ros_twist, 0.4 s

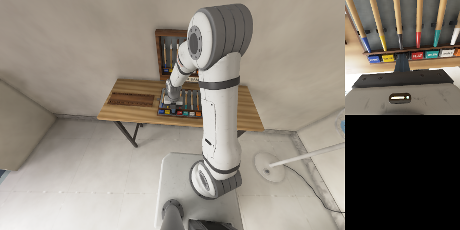R 449 184 26, -1 0 -100, -1 -100 0, 0. Base. Camera -5 156 655, 55 4 -83, 8 -100 0

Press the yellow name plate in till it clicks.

twist: {linear: {x: 0.001, y: 0.090, z: 0.009}, angular: {x: 0.00, y: 0.00, z: 0.01}}
gripper: {position: 0.000}
cmd_vel: {linear: {x: 0.000, y: 0.000}, angular: {z: 0.000}}
